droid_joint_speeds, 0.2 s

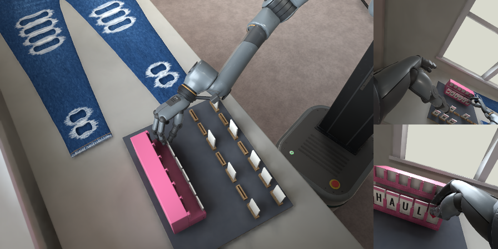R joints 11 34 -16 76 9 -17 56, 688 -366 92, 50 27 -82, 84 -36 40, 5, tips 17 37 124, 25 60 124, 6 57 125, -14 43 56. L joints 4 66 2 121 -101 39 -114, 528 151 398, 23 -85 -47, -96 -26 0, 96, tips 17 13 122, 29 -106 124, 6 -107 125, -18 -107 121. Torso joints 689. Camera 950 14 946, -34 -37 -86, -69 72 -4

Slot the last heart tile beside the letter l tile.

[-0.01, -0.03, 0.02, -0.03, -0.05, 0.06, -0.01, 0.78, 0.000, -0.053, 0.000, 0.006, 0.041, 0.000, 0.000, 0.045, 0.001, -0.001, -0.005, 0.025, 0.01, 0.00, -0.01, 0.00, -0.01, 0.00, 0.01, 0.00, 0.000, 0.000, 0.000, 0.000, 0.000, 0.000, 0.000, 0.000, 0.000, 0.000, 0.000, 0.000, 0.000]
